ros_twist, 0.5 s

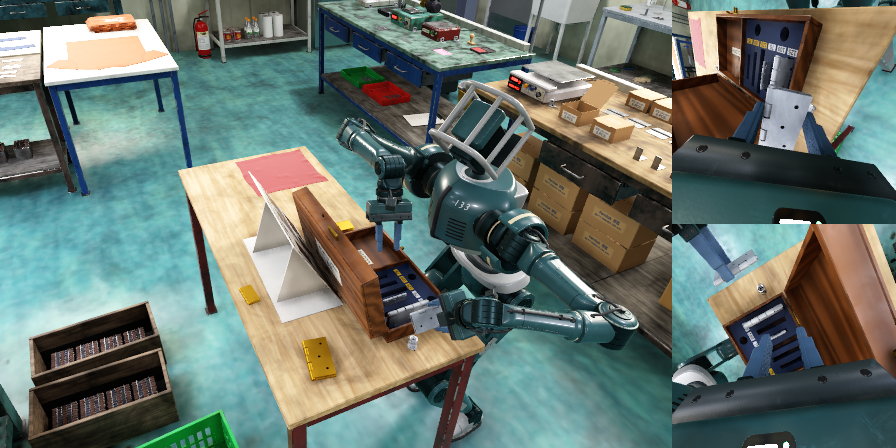R 385 104 256, 12 32 -94, 96 -27 3, 35. L 336 281 144, 1 -71 -71, 1 71 -71, 53. Base. Camera 965 970 1066, -36 -73 -58, -90 43 2

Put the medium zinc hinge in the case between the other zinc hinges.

right_twist: {linear: {x: 0.000, y: 0.005, z: -0.003}, angular: {x: 0.01, y: -0.01, z: 0.06}}
right_gripper: {position: 0.035}
left_twist: {linear: {x: 0.000, y: 0.000, z: 0.000}, angular: {x: 0.00, y: 0.00, z: 0.00}}
left_gripper: {position: 0.043}
cmd_vel: {linear: {x: 0.000, y: 0.000}, angular: {z: 0.000}}
